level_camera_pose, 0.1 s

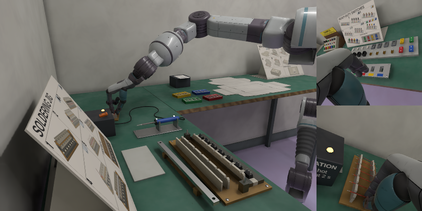R -217 343 953, -18 98 -1, -98 -18 8, 0, tips 21 49 153, 25 67 155, 9 54 90. L 443 140 330, 0 100 0, 52 0 85, 119, tips 22 14 152, 30 -130 154, 6 -130 154. Camera 1174, -1 32 95, 100 3 0
R446586488482598499402482508000t500500500i500500500m500500500 L611535333500600500552500585119t500500500i500500500m500500500

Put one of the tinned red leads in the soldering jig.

R446581488t500502500i500497499
